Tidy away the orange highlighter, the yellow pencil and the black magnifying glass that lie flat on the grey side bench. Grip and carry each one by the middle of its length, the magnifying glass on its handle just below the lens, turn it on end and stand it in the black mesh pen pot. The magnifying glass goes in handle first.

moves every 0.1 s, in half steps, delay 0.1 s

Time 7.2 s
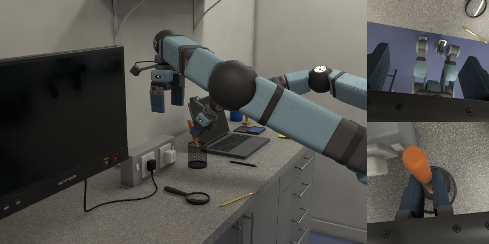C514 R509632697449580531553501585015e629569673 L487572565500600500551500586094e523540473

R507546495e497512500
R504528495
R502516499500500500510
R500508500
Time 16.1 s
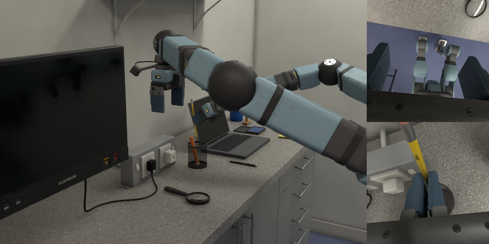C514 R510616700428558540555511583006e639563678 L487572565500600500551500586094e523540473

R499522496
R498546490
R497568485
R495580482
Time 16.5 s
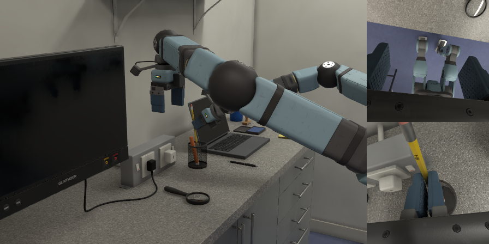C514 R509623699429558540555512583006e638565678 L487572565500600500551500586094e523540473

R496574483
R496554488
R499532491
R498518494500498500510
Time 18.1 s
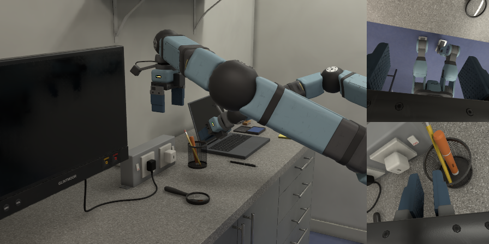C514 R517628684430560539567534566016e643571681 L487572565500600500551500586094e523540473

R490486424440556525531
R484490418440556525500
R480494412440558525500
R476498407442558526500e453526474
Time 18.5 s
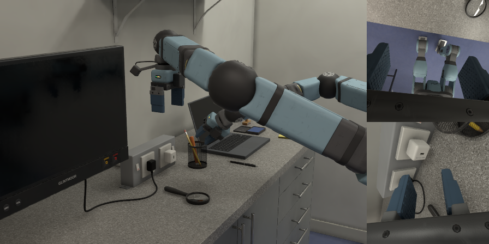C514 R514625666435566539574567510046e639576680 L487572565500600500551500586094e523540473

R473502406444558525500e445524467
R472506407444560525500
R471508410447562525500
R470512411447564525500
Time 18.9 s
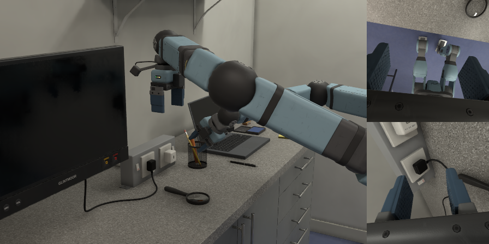C514 R508626645440571538550570449047e627582673 L487572565500600500551500586094e523540473

R470516416447564525500
R473520424448564524500
R476522434451566524500
R480524443451566524500
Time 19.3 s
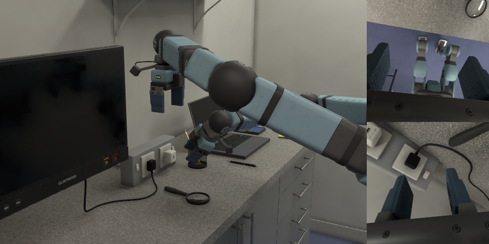C514 R502629627445575537503546411047e615592662 L487572565500600500551500586094e523540473

R484526453453566523500
R487526468461560520500
R492522481468550517500
R496516491475536513500
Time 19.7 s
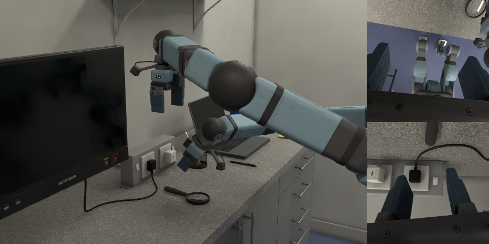C514 R499635618450579536454512412047e608603653 L487572565500600500551500586094e523540473

R499512496484524509500
R500506500493512505500
hold
hold
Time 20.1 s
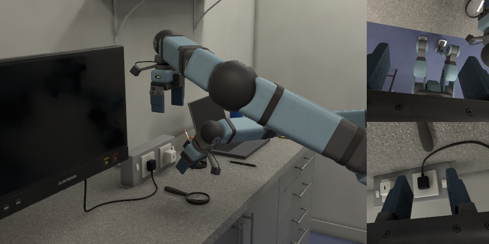C514 R498637618452580536440500420047e607607651 L487572565500600500551500586094e523540473

hold
R497522502
R493548505
R492572506
R490582507
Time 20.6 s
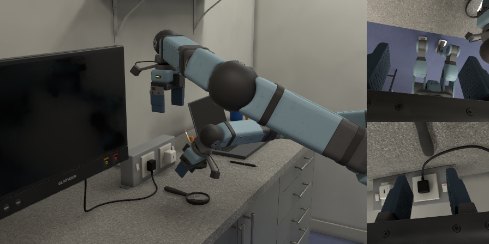C514 R498642618452580536441500420047e607609650 L487572565500600500551500586094e523540473

R491574504
R494556502
R497536502500502500500
R498522501
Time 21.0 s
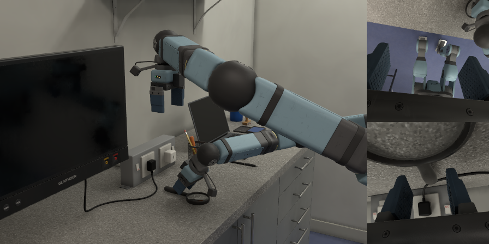C514 R496658619452580536441500420047e608616647 L487572565500600500551500586094e523540473

R500512500
hold
hold
R500502500500500500460
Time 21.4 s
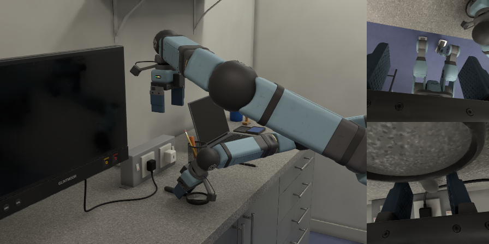C514 R495661619452580536440500420047e608618646 L487572565500600500551500586094e523540473

R500502500500500500460
R500502500500500500460
R500502500500500500480
hold
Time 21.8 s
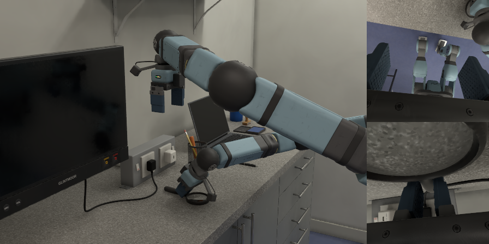C514 R496661619452580536440500420017e608618646 L487572565500600500551500586094e523540473

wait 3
R501484502
R501464504502498499500
R501438516505490494500
R505422528514478488500
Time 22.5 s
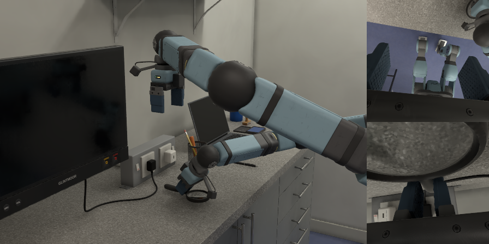C514 R496657620452580536440501420017e608616647 L487572565500600500551500586094e523540473

R507418544526462477500
R507422556534448469500
R510428564538440464500
R513436567540438462500
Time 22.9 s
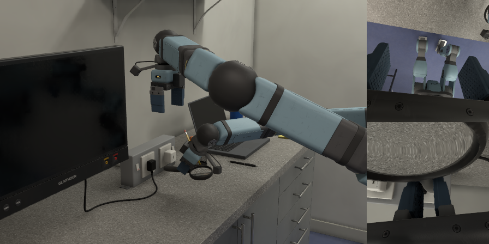C514 R497640629454581538467524409017e609603654 L487572565500600500551500586094e523540473

R512442572537438462500
R511448578536438460500
R511454582536438460500
R514458586536438460500
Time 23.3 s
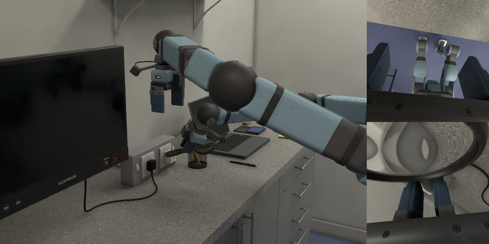C514 R500627645459582541522552417017e613589660 L487572565500600500551500586094e523540473

R514462586535438459500
R514468586533438460500
R513476584532436458500
R514480583531436457500
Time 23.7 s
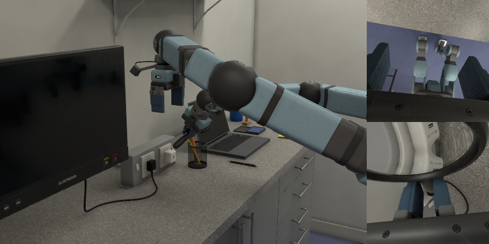C514 R503619664464582544571555455017e617581664 L487572565500600500551500586094e523540473

R515486580531436457500
R512488577531436457500
R512496572528436456500
R512500565526438457500
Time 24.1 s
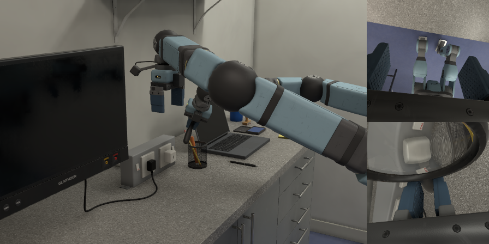C514 R505616682469583547595531508017e620576666 L487572565500600500551500586094e523540473

R510504552524446461500
R506506540520454466500
R503506525514466475500
R503506515509478484500
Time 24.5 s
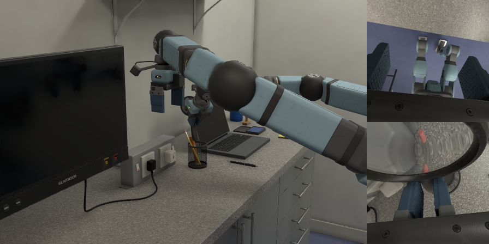C514 R507617695474583550587497550017e620575666 L487572565500600500551500586094e523540473

R502504506504488492500
hold
R500498500
hold
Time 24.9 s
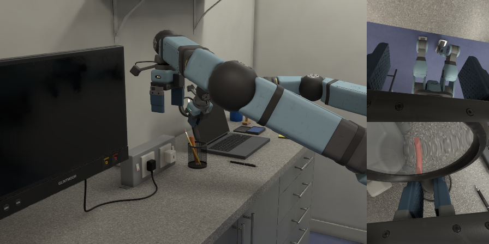C514 R508618697475583550580489559017e619575666 L487572565500600500551500586094e523540473

hold
R500496503504506502500
R499494506508512501500
R500496507512520504500
R500504507516524506500
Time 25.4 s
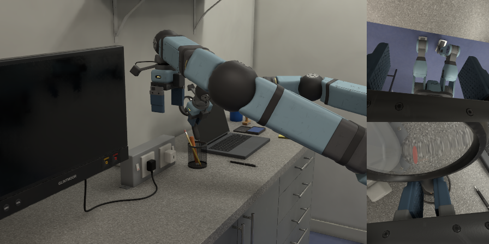C514 R508617698477580555584488553017e618575665 L487572565500600500551500586094e523540473

R505524507511516502500
R507546507
R511566509
R513576508
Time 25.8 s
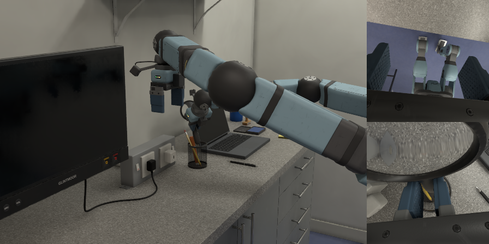C514 R509624700482576562589486543017e616577663 L487572565500600500551500586094e523540473

R511566505
R508546504
R507532503
R506538505498500497510
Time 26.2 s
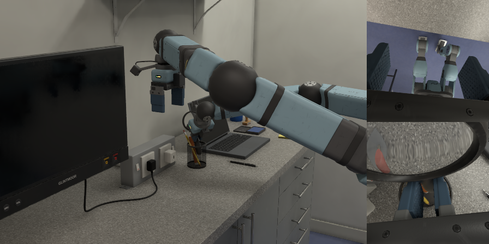C514 R511634700480575563589487543017e618583665 L488572564500600500551500586094e523540473

R502536506497500495506
hold
hold
R502508499
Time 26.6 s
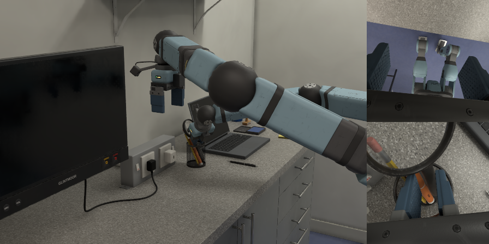C514 R511638701480576563589487543022e618584666 L487572565500600500551500586094e523540473

hold
hold
hold
hold
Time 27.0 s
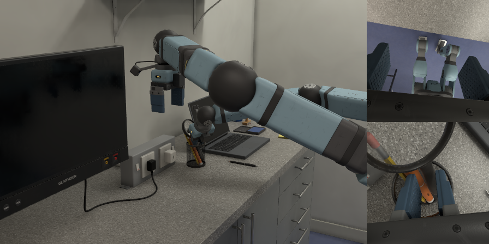C514 R511639701481576562589486544023e618585666 L487572565500600500551500586094e523540473

R503486490
R506472477
R511452463
R513438452
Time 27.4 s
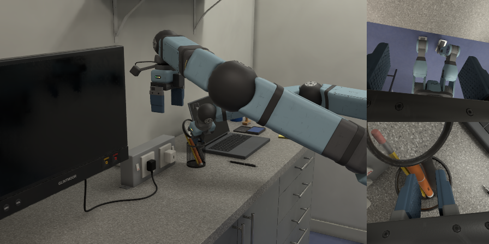C514 R512635697482576562589486544023e619583666 L487572565500600500551500586094e523540473

R510422441
R507412434500500500540
R505406431500500500540
R502406433500500500540
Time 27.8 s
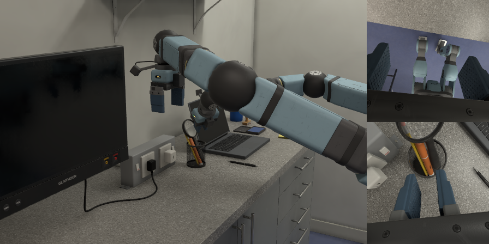C514 R515617684481576562589486544035e622573668 L487572565500600500551500586094e523540473

R500416441500500500540
R498430452500500500530
R497450465
R497466478
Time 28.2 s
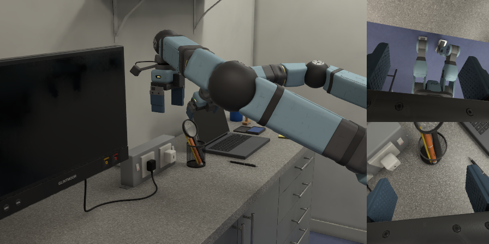C514 R515599672481576562589487544094e621563665 L487572565500600500551500586094e523540473

R498484490
hold
hold
hold
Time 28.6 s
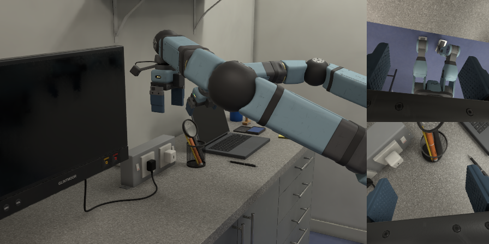C514 R514596669481576562589486544094e621560663 L487572565500600500551500586094e523540473

hold
hold
hold
hold
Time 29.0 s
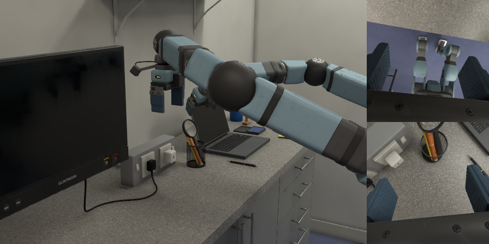C514 R514596669481576562589486544094e621560663 L487572565500600500551500586094e523540473

hold
hold
hold
hold
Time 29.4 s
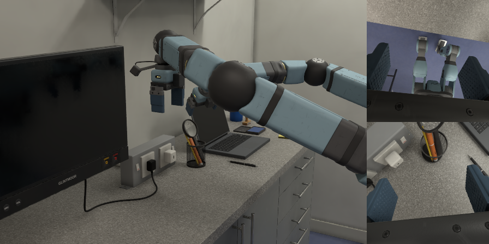C514 R514596669481576562589486544094e621561663 L487572565500600500551500586094e523540473

done
